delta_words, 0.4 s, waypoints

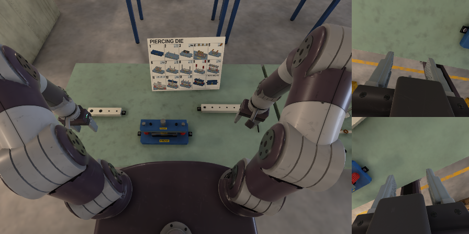R 294 661 341, -1 100 1, 94 1 -34, 60. L -384 678 319, 0 100 -1, 100 0 1, 63. Base. Head -1 61. Camera 1733, 0 88 48, 100 0 0

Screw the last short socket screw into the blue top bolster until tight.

R right 69 down 15 near 8 ccw 21 tipright 1 L right 0 tipaway 0 B500500500 E500500
